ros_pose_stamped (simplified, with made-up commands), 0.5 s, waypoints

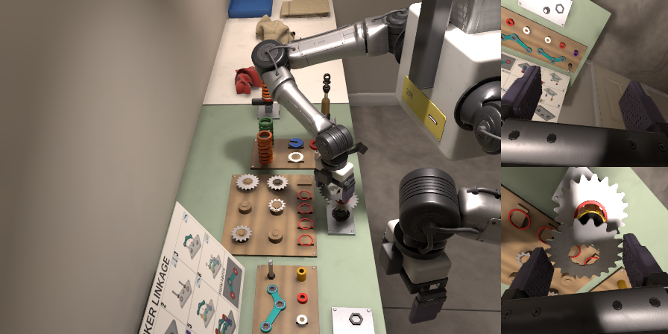R 288 -35 139, -8 -5 -100, -54 84 0, 84. L 371 498 433, 0 0 -100, 0 100 0, 94. Base. Camera 651 876 1040, -11 -76 -64, -98 19 -6
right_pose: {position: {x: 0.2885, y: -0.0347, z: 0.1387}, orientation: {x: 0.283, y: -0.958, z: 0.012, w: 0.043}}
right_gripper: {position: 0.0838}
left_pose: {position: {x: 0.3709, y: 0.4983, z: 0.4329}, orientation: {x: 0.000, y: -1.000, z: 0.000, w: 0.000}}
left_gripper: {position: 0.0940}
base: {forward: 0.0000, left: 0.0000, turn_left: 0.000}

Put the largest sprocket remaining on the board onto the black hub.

right_pose: {position: {x: 0.2627, y: -0.0379, z: 0.1266}, orientation: {x: 0.300, y: -0.953, z: 0.014, w: 0.052}}
right_gripper: {position: 0.0730}
left_pose: {position: {x: 0.3710, y: 0.4987, z: 0.4332}, orientation: {x: 0.000, y: -1.000, z: 0.000, w: 0.000}}
base: {forward: -0.0001, left: -0.0001, turn_left: 0.000}
